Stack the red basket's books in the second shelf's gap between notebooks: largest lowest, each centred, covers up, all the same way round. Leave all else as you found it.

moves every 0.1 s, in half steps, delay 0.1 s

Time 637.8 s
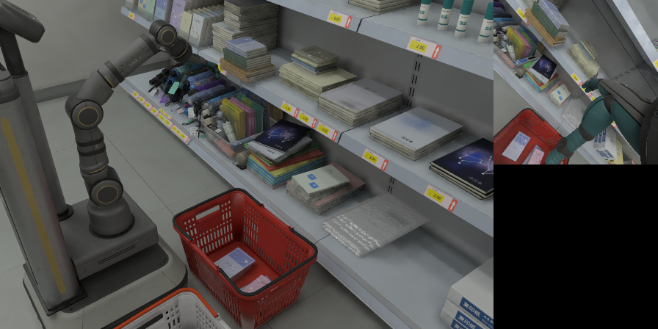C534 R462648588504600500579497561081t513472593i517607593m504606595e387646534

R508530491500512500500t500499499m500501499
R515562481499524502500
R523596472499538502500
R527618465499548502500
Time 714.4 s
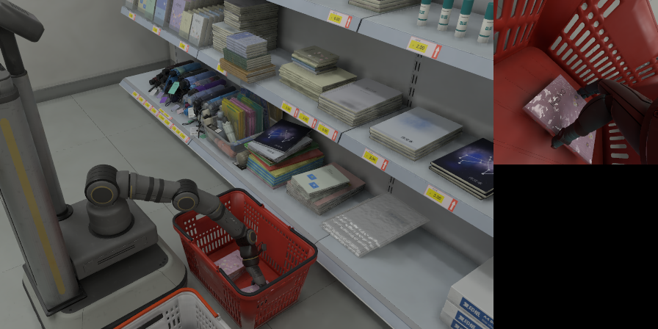C534 R512833534495600495545498411081t513491604i517589604m503588605e451726547

R494394501502496501500e516376501
R490380501502494501500
R484362502502490501500
R479346503501488503500
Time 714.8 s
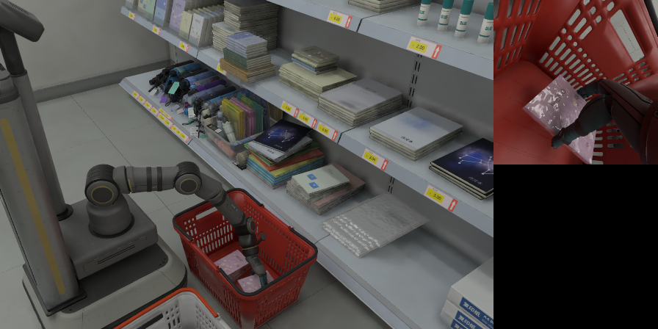C534 R511818534495600496547499411081t513491604i517589604m503588605e452705548

R476332504499486502500e462338490
R473326504499484502500e446342480
R472324506501482503500
R471324508501480503500
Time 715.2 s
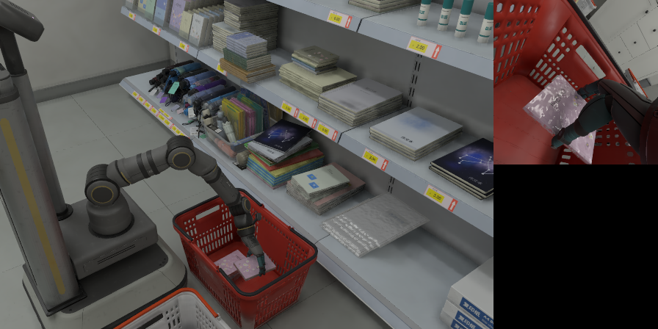C534 R507792535495600496553499415081t513491604i517589604m503588605e445680546

R469324511501476503500
R466326516499470502500
R461328520500464500500
R459330523500460500500
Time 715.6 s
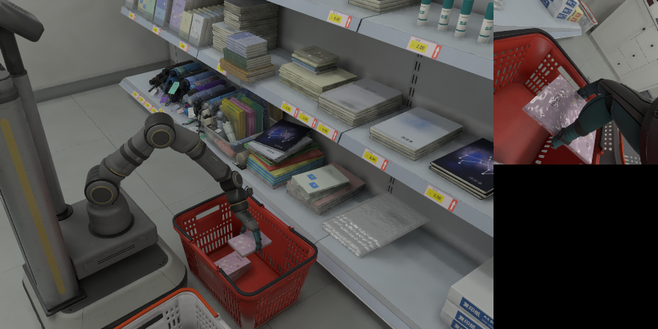C534 R502764537495600495564499423081t513491604i517589604m503588605e430660542

R454330530500454500500
R451332535499450502500
R449334539499444502500
R447334542499442502500
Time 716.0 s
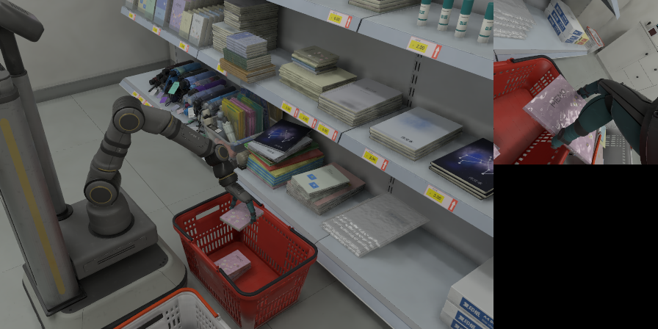C534 R494735542497600494583499445081t513491604i517589604m503588605e407648537

R446334544500440500500
R447334545500440500500
R447334545500438500500
R446334546500438500500
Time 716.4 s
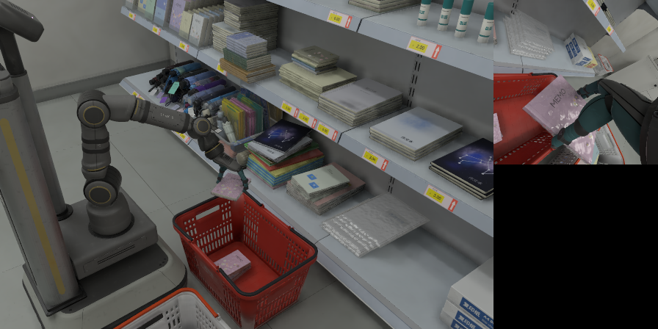C534 R487712548499600493595499470081t513491604i517589604m503588605e386645535

R446334546500438500500t499526503
R445334545500438500500
R445332545500436500500
R445332545500436500500
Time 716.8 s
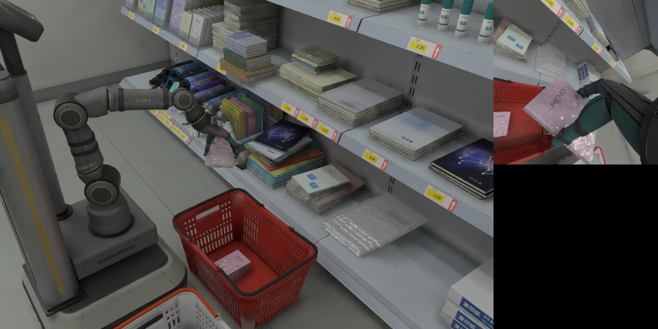C534 R478687554502600493600499502081t512491604i517589604m503588605e376646531

R446332544500436500500
R446336544500438500500
R450344541500442500500
R453356539500446500500
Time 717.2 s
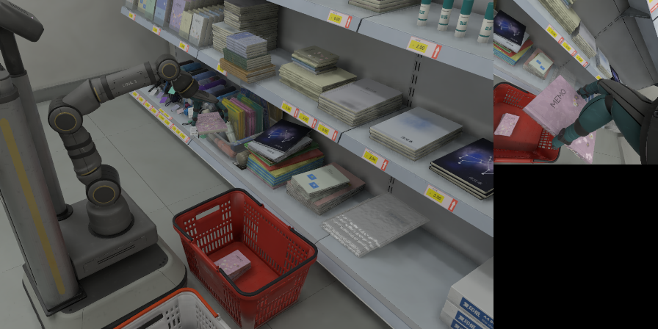C534 R468658562504600494592498538081t511491604i517589604m503588605e377646529

R459372533500452500500
R464390529500458500500
R475426520500472500500
R488460511500484500500t501526503i500484503
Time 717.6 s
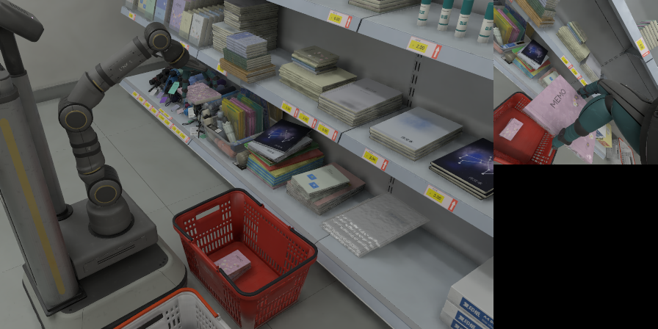C534 R463641566506600495582498557081t511491604i517589604m503588605e385645531

hold
hold
hold
hold
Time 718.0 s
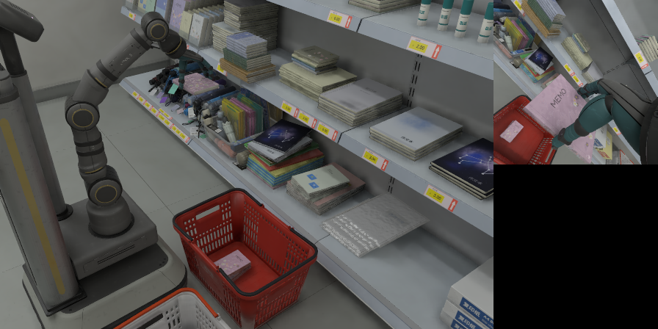C534 R462638567506600495579498561081t512491604i518588604m503588605e386645532

hold
B500506500
B501517499
Rt502526503 B502530498
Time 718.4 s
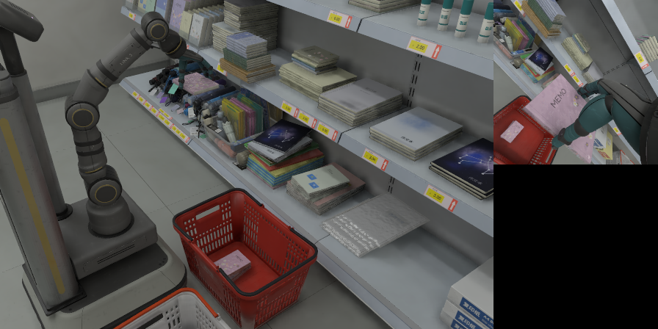C534 R460638569506600496579498561081t512491604i518588604m503588605e385645534

B503541496
B504551496
B505558495
B505563495
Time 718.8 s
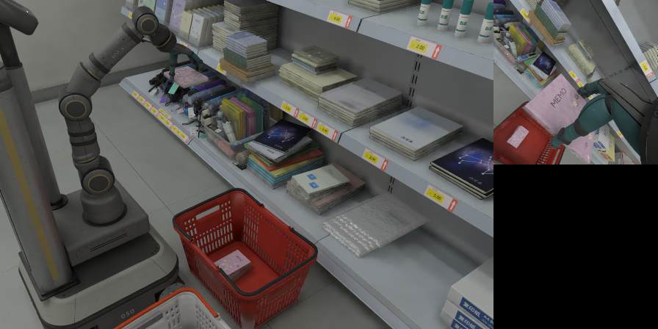C534 R449638585506600496580498560081t513491604i518588604m503588605e373645551

B505566495
B505567495
B505565495
B504560495
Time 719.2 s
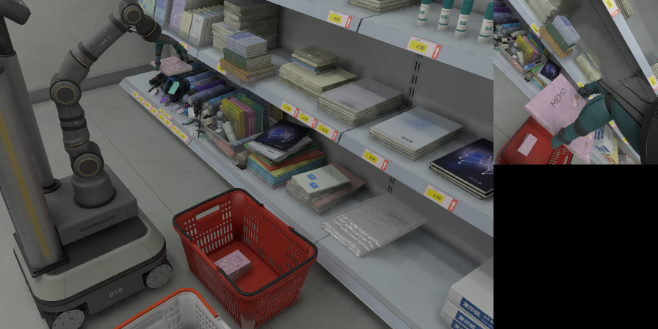C534 R435638608506600495581498559081t513491604i518588604m503588605e358645574

B504553496
B503545496
B503534497
B502522498
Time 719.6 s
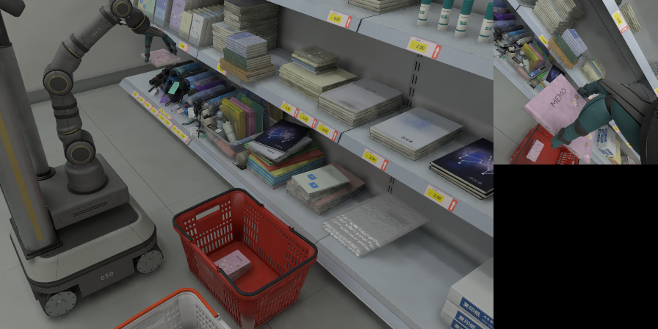C534 R424638623506600495582498558081t513491604i518588604m503588605e348645591

B501510500
hold
hold
hold
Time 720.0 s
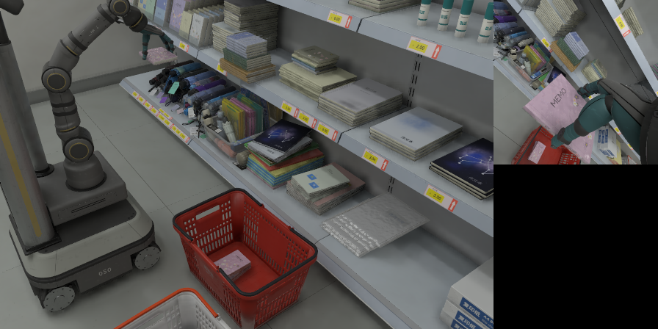C534 R424638625506600495582498558081t513491604i518588604m503588605e347645593

hold
B502501500
B508503500
B519507500
B530511500
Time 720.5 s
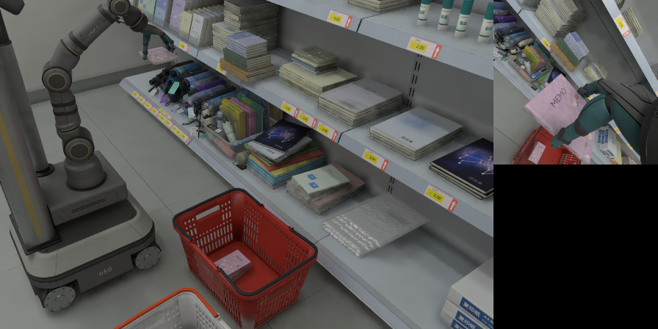C534 R425638628506600496582498558081t513491604i518588604m503588605e349645596

B540515500
B547518499
B554520499
B559522499
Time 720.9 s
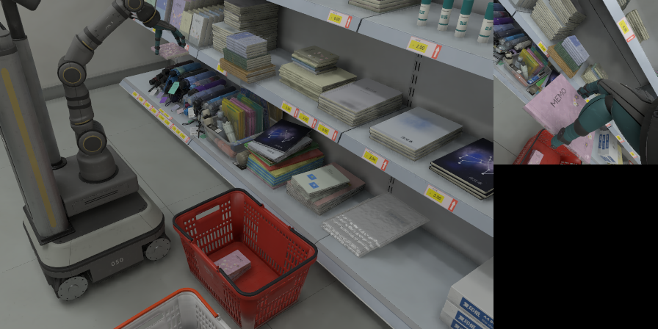C534 R437638645506600495582498558081t513491604i518588604m503588605e360645613

B563524500
Rt499525503 B564524500
B564524499
B562523499
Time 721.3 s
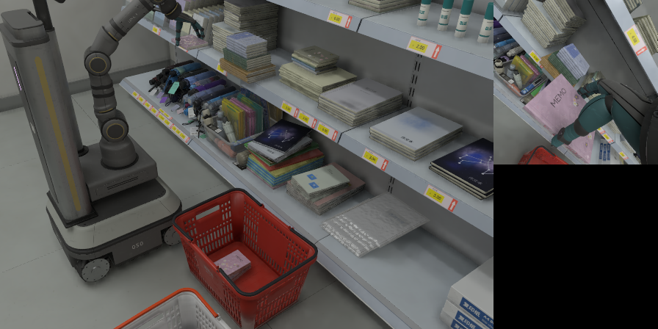C534 R451638666506600495582498558081t513491604i518588604m503588605e376645637

B558521499
B551519500
B543516500
B535513500
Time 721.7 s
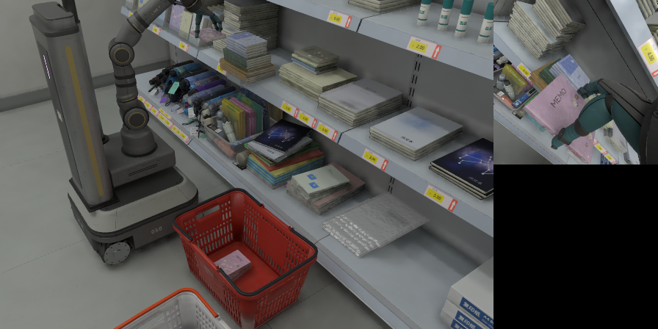C534 R465638687505600495582498557081t512491604i518588604m503588605e389645656

B526510499
B515506500
hold
hold
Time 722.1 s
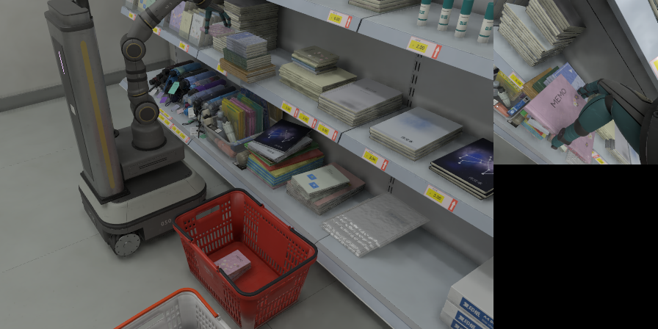C534 R470638695505600495582498557081t512491604i518588604m503588605e393645663

hold
Rt501525503
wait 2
R517504510
R535512523502500501500
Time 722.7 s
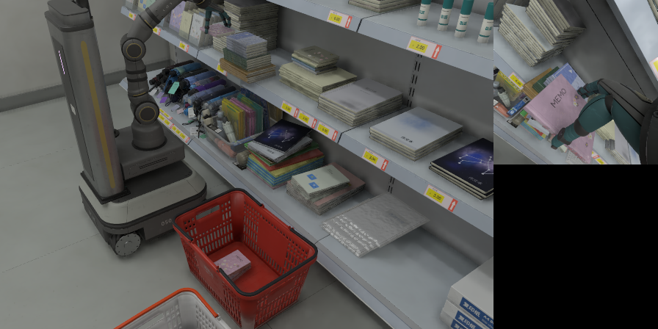C534 R470638695506600495582498557081t512491604i518588604m503588605e394645663

R557520538
R573526550
R582530557503500502500
R586532559
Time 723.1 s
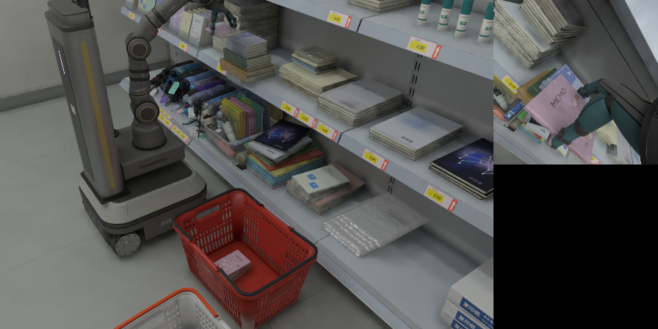C534 R479641701505600496582498557081t512491604i518588604m503588605e402645667

R578530553
R566526546
R555522537
R548520533
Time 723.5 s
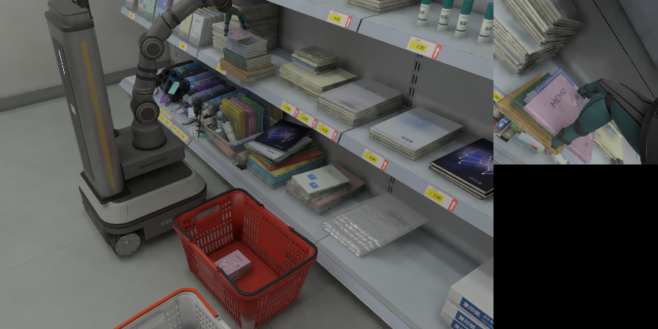C534 R492646710504600497582498557081t512491604i518588604m503588605e412647671

R541518529
R537518524
R525516517
R516516509t501519503i499488503m500491501
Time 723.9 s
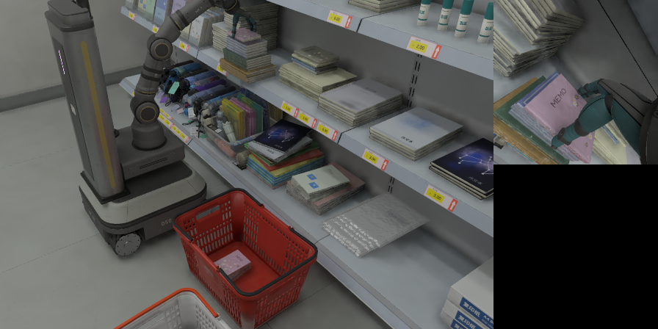C534 R497649714504600497582498557081t512491604i518588604m503588605e418650674

R505512503502500501500t500506501i500496501m500497500
Rt500499500i500501500m500501500
Rt500499500i500501499m500502500
Rt500499500i500502499m500502500
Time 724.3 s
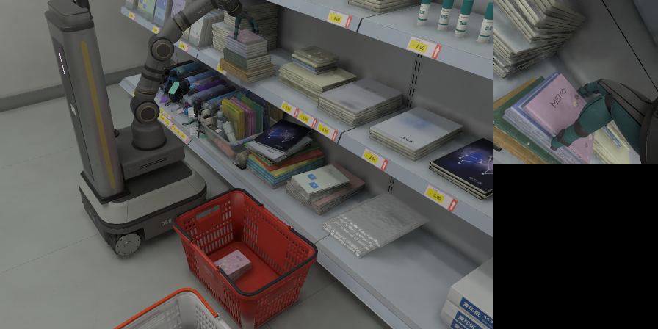C534 R498651714504600498582498557081t512489603i518590604m503589605e417649674

Rt500499500i500503498m500503499
Rt500496498i500507495m500506497
Rt499489494i500515490m500508495
Rt500492495i500510492
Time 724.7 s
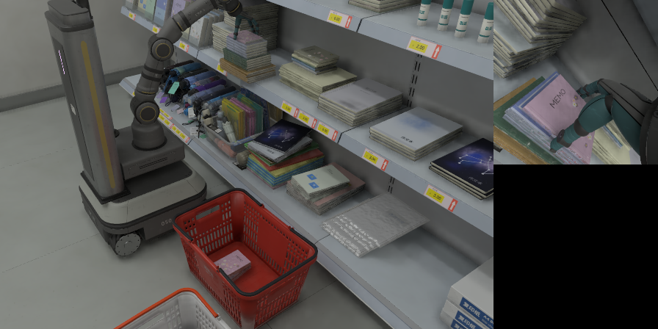C534 R498651714504600498582498557081t512486602i518593602m503594603e417649674

R502500501t501496498i500504498
R500498500501500498500t501501500i500497502
R497488498505500491500i500496503
R489478491511500485500
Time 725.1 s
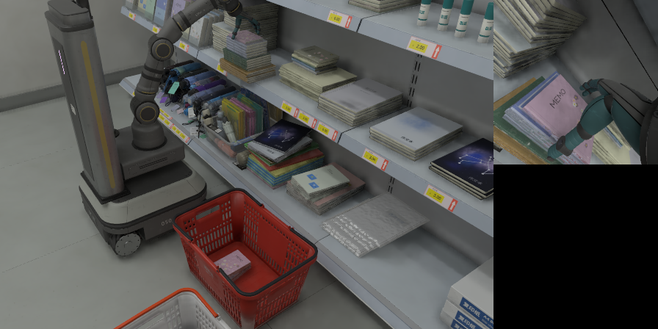C534 R498651714505600498582497557081t513481599i517599598m503598600e416649674

R473470479511500485500
R455470467
R433468452501500498500
R416466442495500504500
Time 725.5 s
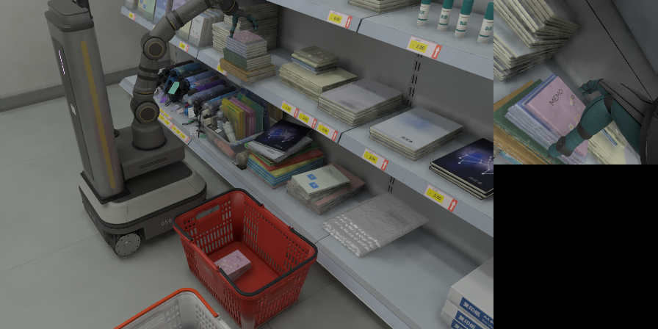C534 R494647711511599503582489557081t513481599i518598599m503598600e407646669

R407464434493500508500
R405464433492500509500
R414470441494500510500
R429474451494500510500
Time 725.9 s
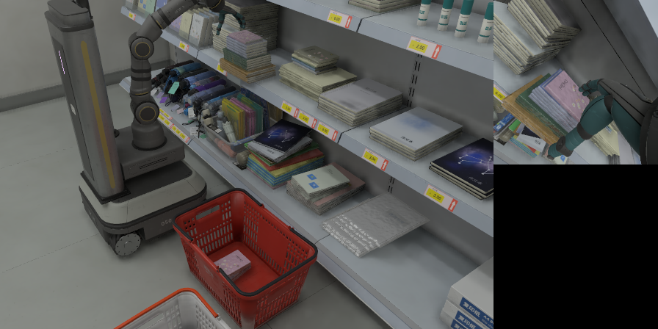C534 R478641700507600500582494557081t513481599i518598599m503598600e397645665

R454484468
hold
hold
hold
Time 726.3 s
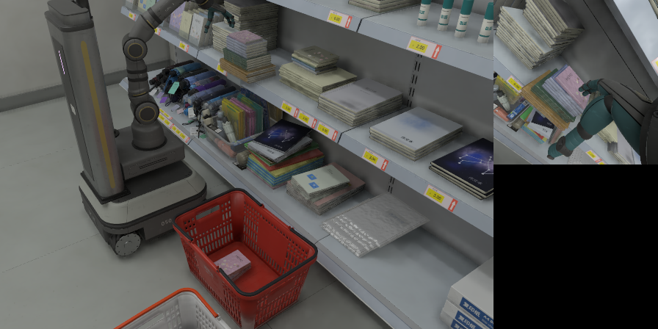C534 R472639696504600498582498557081t513481599i518598599m503598600e395645663

hold
hold
B498499500
B491497501
B481493501
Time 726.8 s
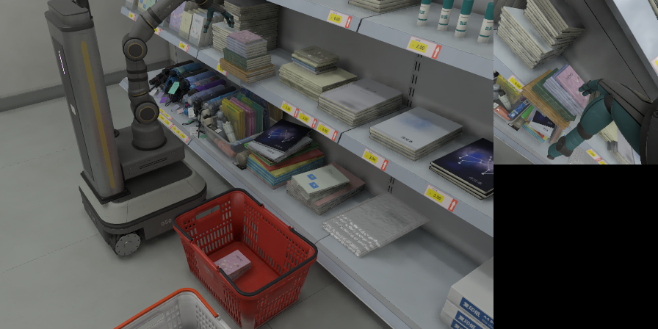C534 R471639695504600498582498557081t513481599i518598599m503598600e394645662

R499498497 B470488502
B461485503
B453482503
B447480504
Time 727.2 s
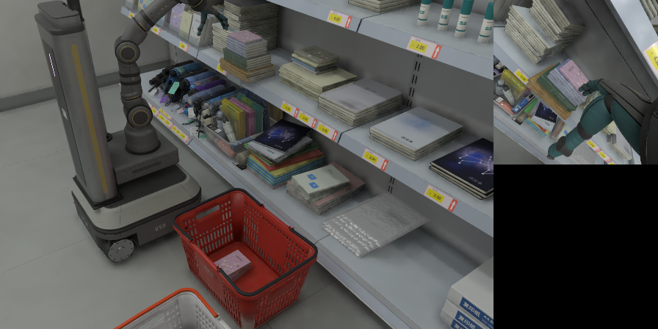C534 R463639684504600498582498558081t513481599i518598599m503598600e385645649

B441477504
B438476504
B436475504
B436475505
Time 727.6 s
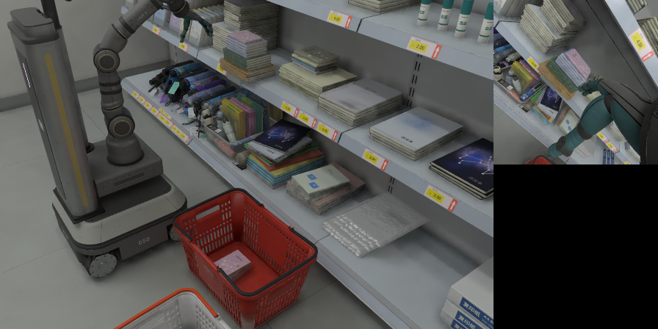C534 R446638659504600498581498559081t513481599i518598599m503598600e370645625

B437475505
B440477504
B445479504
B451481504
